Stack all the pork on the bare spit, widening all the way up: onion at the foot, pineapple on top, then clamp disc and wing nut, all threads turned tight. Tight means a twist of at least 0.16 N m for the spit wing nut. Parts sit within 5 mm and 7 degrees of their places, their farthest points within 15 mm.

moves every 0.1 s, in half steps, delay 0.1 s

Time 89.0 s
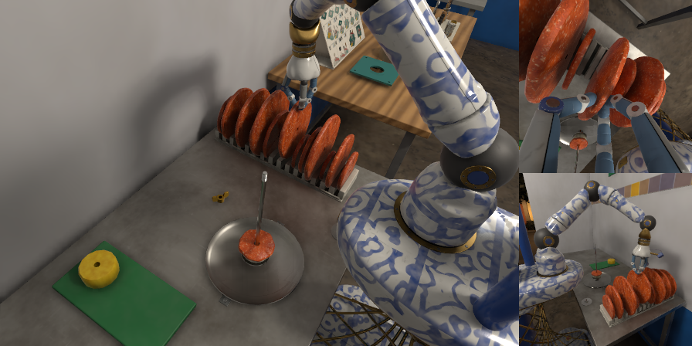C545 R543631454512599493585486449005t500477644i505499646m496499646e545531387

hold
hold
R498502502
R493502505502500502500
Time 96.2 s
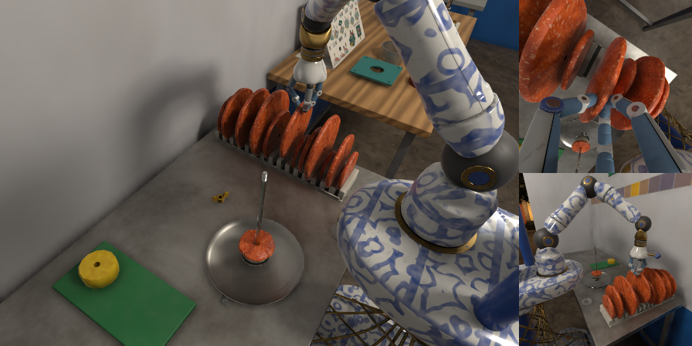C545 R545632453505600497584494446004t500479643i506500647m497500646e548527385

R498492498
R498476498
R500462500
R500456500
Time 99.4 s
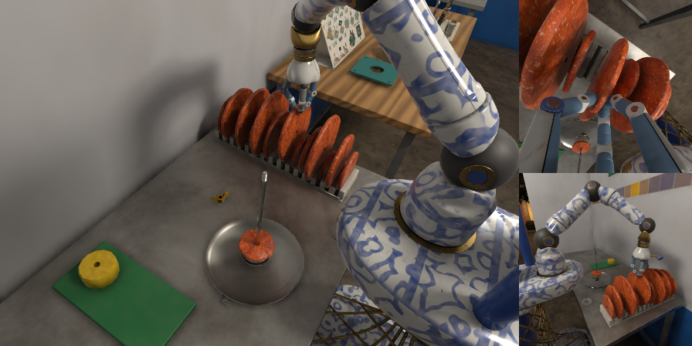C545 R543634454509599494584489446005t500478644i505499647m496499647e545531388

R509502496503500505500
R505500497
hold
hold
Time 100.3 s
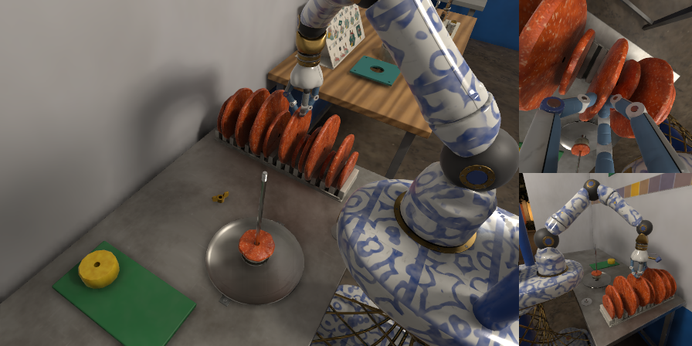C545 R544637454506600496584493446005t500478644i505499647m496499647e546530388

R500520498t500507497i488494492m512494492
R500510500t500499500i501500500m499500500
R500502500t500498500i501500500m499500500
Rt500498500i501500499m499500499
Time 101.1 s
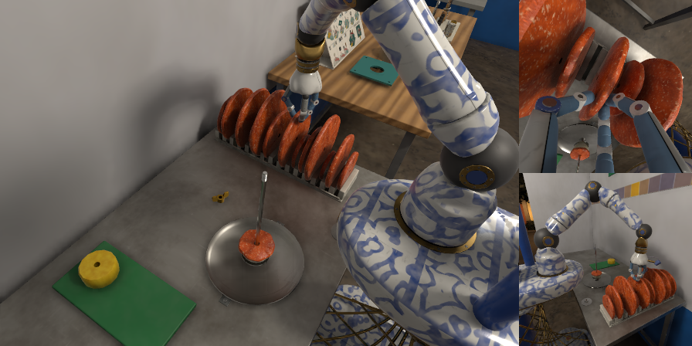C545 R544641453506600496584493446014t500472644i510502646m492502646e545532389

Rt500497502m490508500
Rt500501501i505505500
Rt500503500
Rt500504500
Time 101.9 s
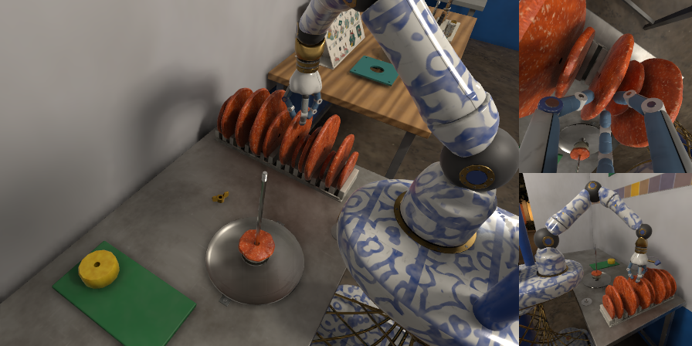C545 R544641453506600496584493446031t500473646i519511647m481511646e545532389

Rt500504500
hold
hold
hold
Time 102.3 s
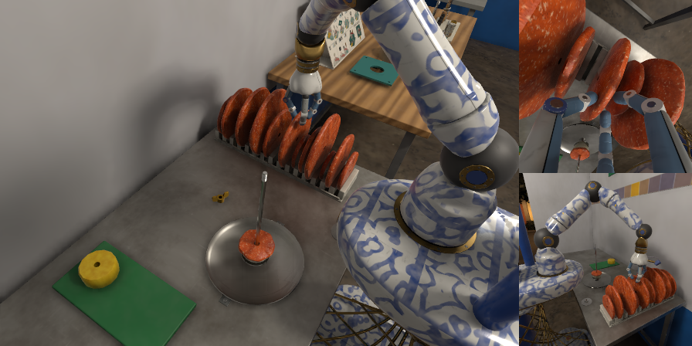C545 R544641453506600496584493446028t500478646i519511647m481511646e545532389

hold
hold
hold
hold
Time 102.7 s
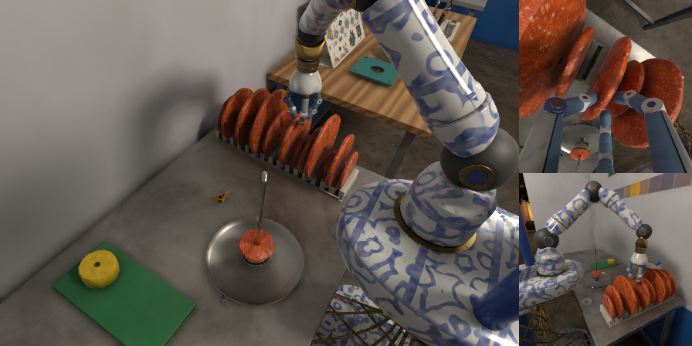C545 R544641453506600496584493446028t500478646i519511647m481511646e545532389

hold
hold
R500494500
R500486500
R504470499
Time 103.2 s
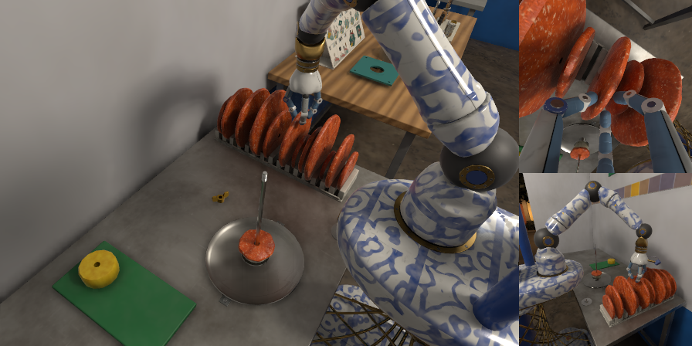C545 R544640453506600496584493446028t500478646i519511647m481511646e545532389

R507454497502500502500
R518438489t500503499i495497498m504498498
R532428482502500502500t500501500i499500500m501500500
R548432473502502502500t500503499i496498499m504498499
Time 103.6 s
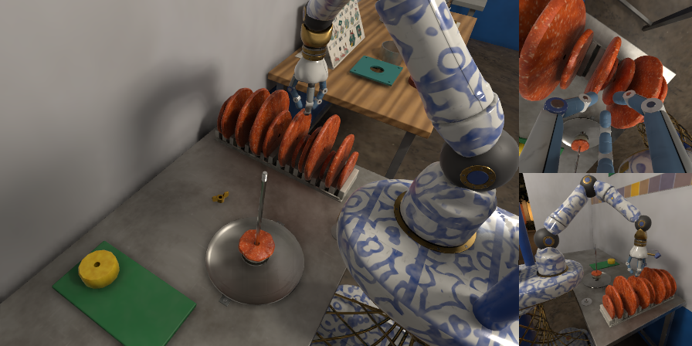C545 R547630452505600497584495446024t500479646i517510646m483510646e549526385

R558448465501502504500t500499501i502501501m499501501
R561476461501500504500
R556502466503500505500i502501501m498501501
R542522476
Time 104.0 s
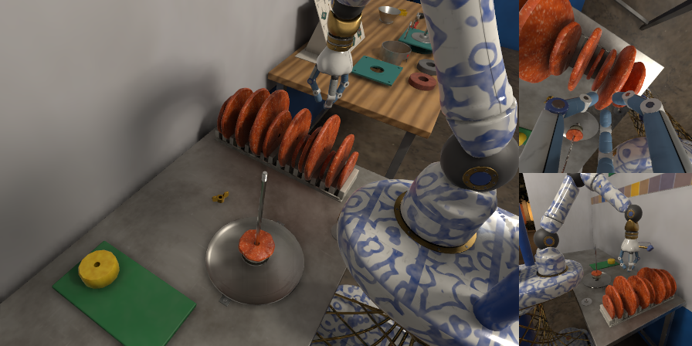C545 R558621444501600499584499445025t500479647i518510646m483510646e560515377

R527528487
R513522494500500500500
R505514497
hold
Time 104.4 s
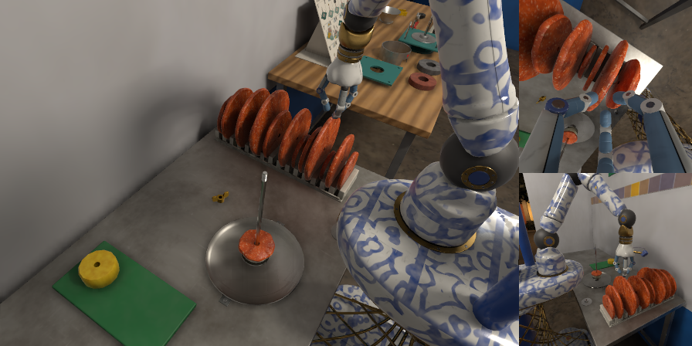C545 R563626442500600500584500445026t500479647i518511647m482510647e563514377

hold
hold
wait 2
R500506500
R500514500
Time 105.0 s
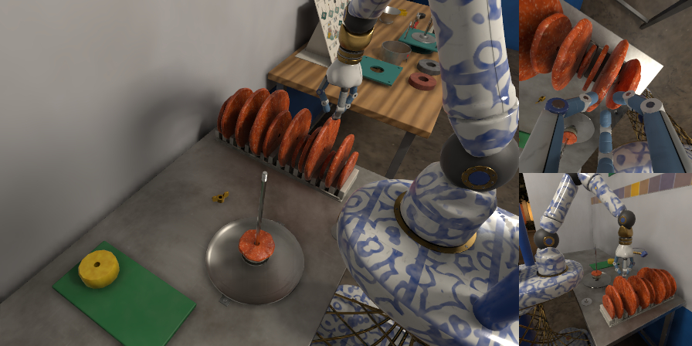C545 R563627442500600500584500445026t500479647i518511647m482510647e563514377

R500526500
R500536500
R498542498
R500542498
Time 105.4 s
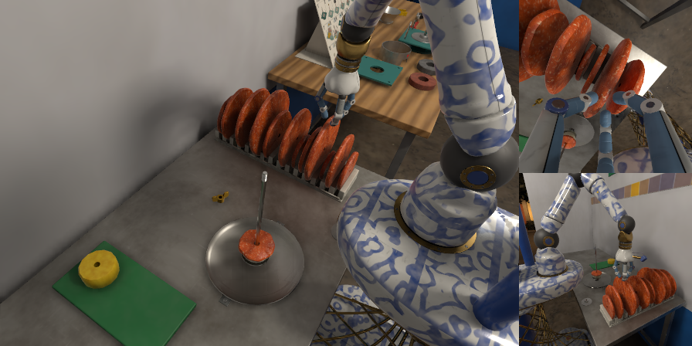C545 R563633442500600500584500445026t500479647i518511647m482510647e561516380

R500536498
R500526500
R500516500
hold
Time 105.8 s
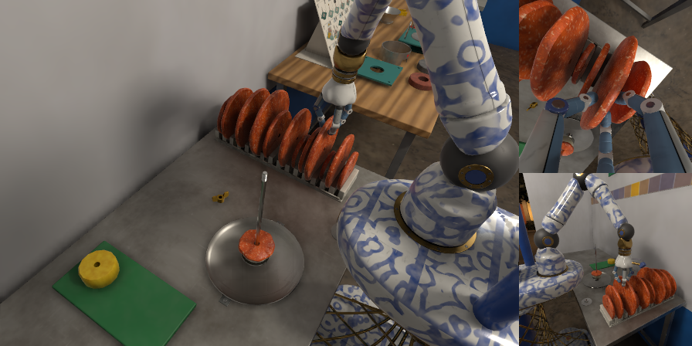C545 R563640441500600500584500445026t500479647i518511647m482510647e558519384

hold
hold
R500500500t500506500i495497500m504498500
hold
Rt500506500i495497500m504497500
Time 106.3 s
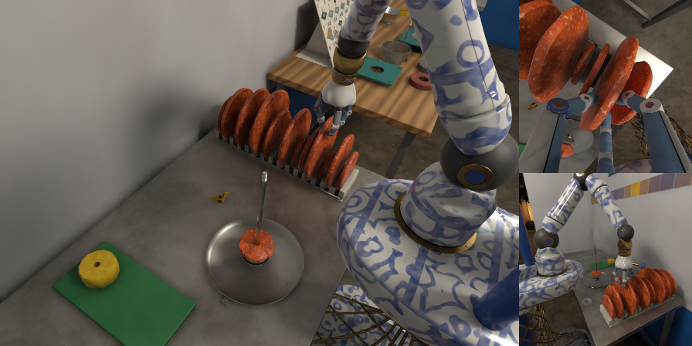C545 R563640441500600500584500445022t500481647i516510647m484510647e558519384

Rt500501500i495497500m505497500
Ri499499499
Rm505497499
Rm506496499
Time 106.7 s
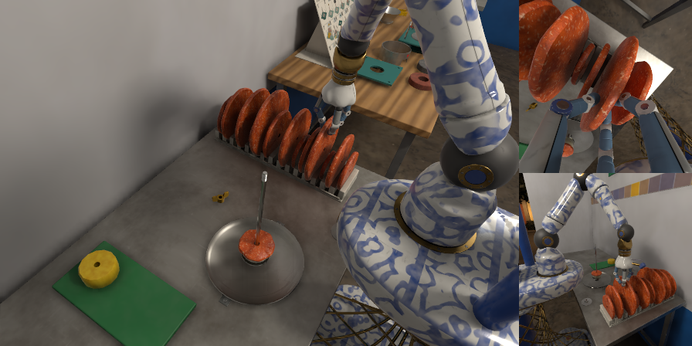C545 R563640441500600500584500445016t500482648i513508647m487508647e558519384

Rt500503499i499499500m501499499
Rt500512495i488493494m511492493
Rt500521489i478487485m521487484
Rt500526484i472483478m528482477
Rt500526484i479484482m522483480
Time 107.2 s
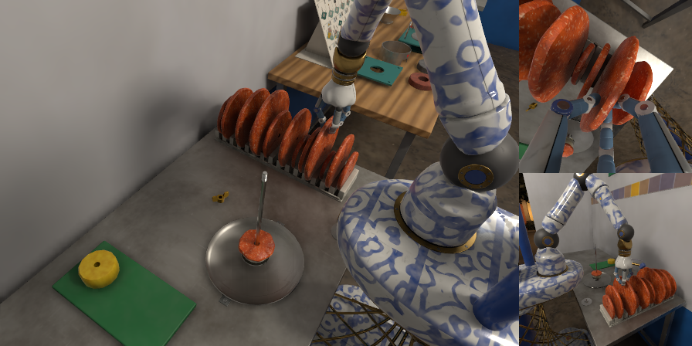C545 R563640441500600500584500445007t500484647i507507644m494507645e558520384

Ri481484484m521482482
hold
Rt500524485i481483484
hold
Ri482483484m520481481
hold
hold
Rt500525485i482483484m519481482
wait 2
R500492500i483482485m519480482
R500486500
R500474500
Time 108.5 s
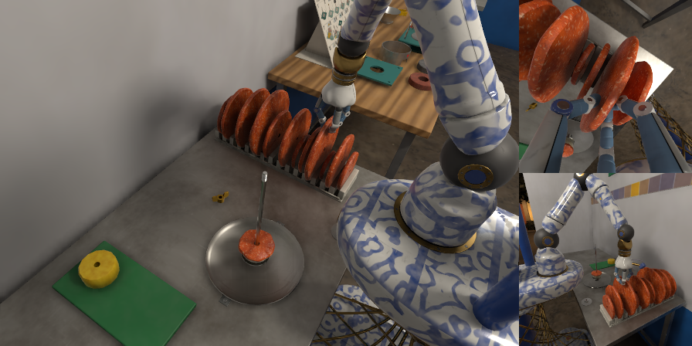C545 R563640441500600500584500445005t500484647i506506644m495506644e558519384

R500462500
R500446500t500526484i484482485m518480482
R500434500
R500420500
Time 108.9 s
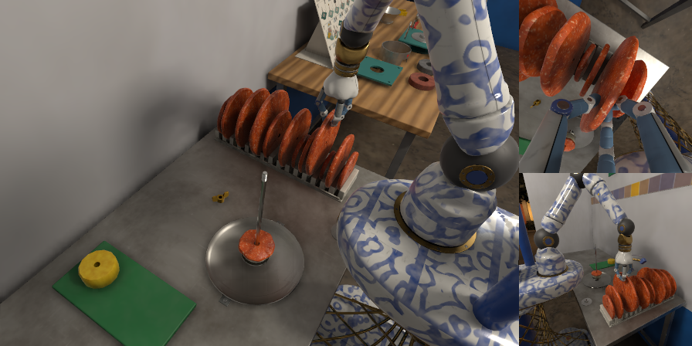C545 R563633441500600500584500445005t500484647i506505644m495505645e560516380

R500406500i485482486m517480483
R500388500
R500378502
R493380505
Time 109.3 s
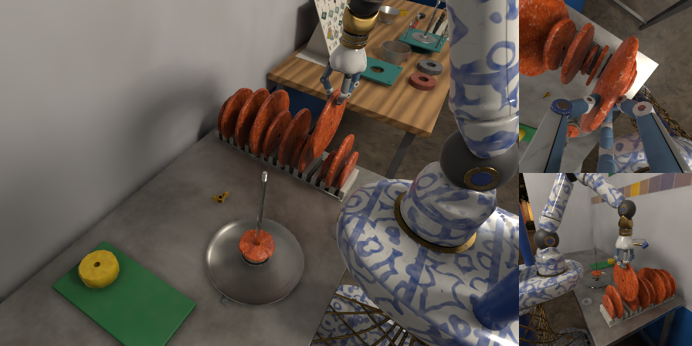C545 R563614441500600500584500445005t500484647i506505644m494505645e569510372

R484388509i486482486m516479483
R468404518
R454418526
R442434537t500527483i487482487m515479484
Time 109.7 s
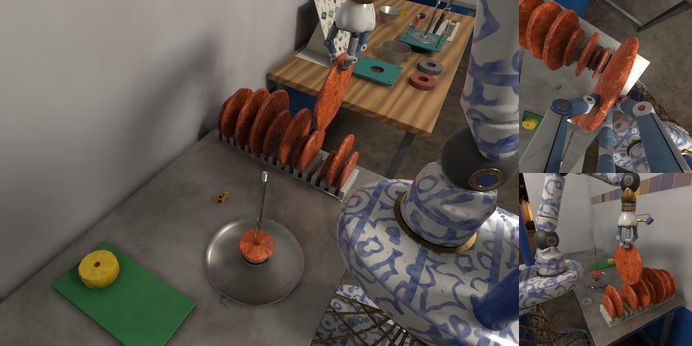C545 R560591443500600500584500445005t500484647i506505644m494505644e576506367

R434452544
R430476547t500526485i478486481m523485479
R430496545
R442514535
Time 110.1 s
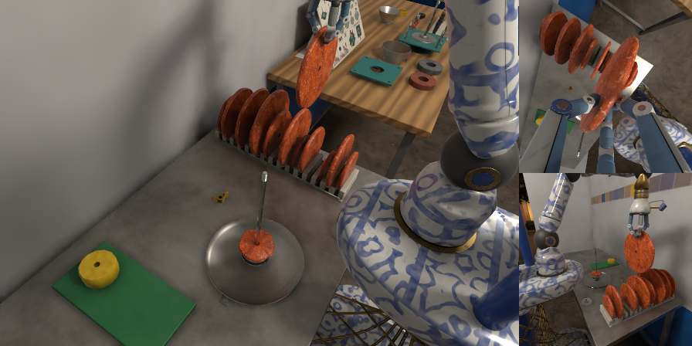C545 R547581452500600500584500445005t500484647i506505644m494505644e565512373

R458522526
R477520514
R491512506
hold
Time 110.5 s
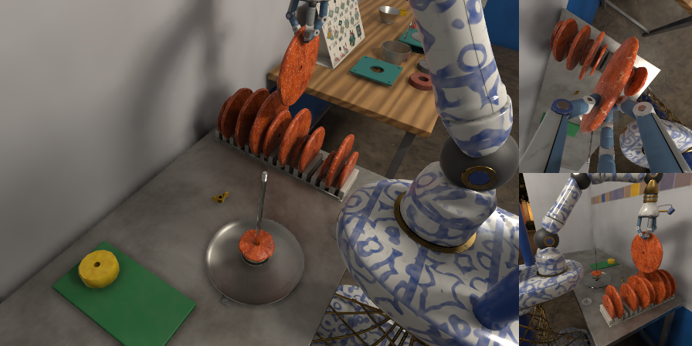C545 R537585458500600500584499445005t500484646i506506644m495506644e557518380

hold
hold
hold
hold
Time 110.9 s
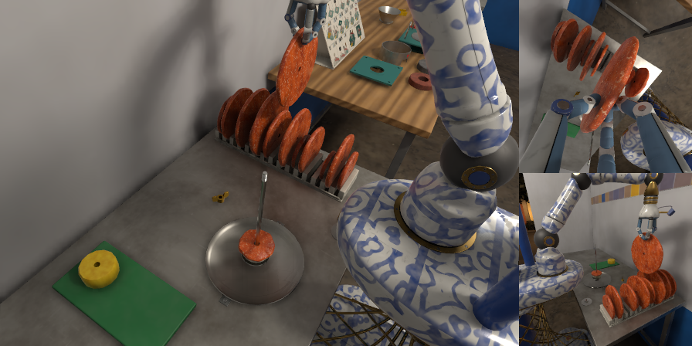C545 R537586459500600500584500445005t500484647i506506644m495506644e557518380

R498510500
R498526502t500525485m522483479
R497546504500502500500
R498560502
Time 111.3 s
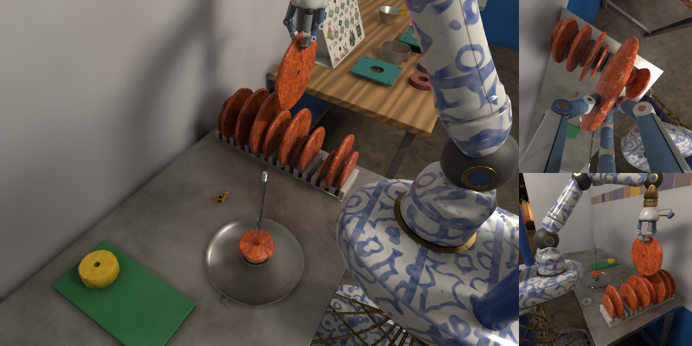C545 R537590459500600500584500445005t500484646i506506644m495506644e556519380

R498568500
R500568500m523484480
R502568500
R500566500
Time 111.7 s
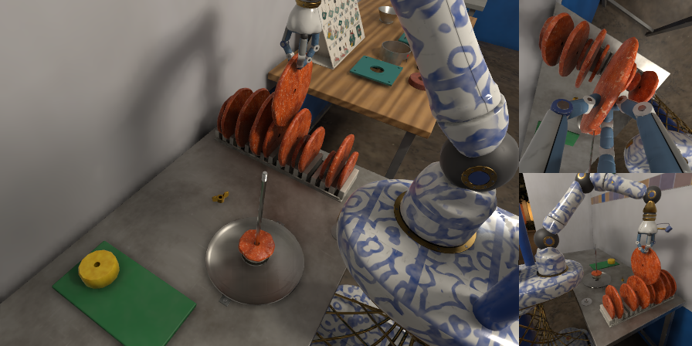C545 R536605459500600500583500444005t500484646i506506644m495506644e553522382

R500566498
R500566498
R500564500
R498556502498500498500
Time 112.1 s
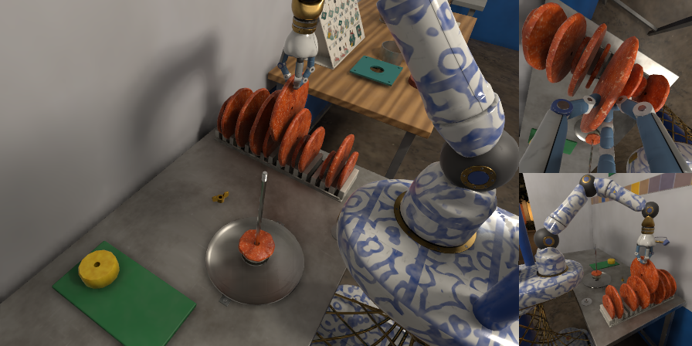C545 R536619459500600500583500444005t500484646i506506644m495506644e549526384

R495546503497500495500
R495538503497500493500
R495528503
R498520502498500498500
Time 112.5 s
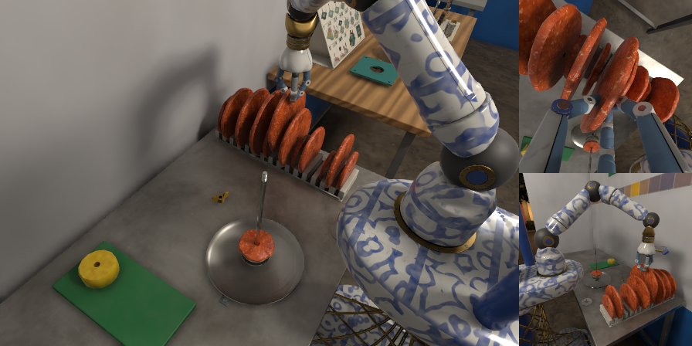C545 R535630460504600498583496444005t500484646i506506644m495506644e545531388

R498512500
R500506500
hold
hold
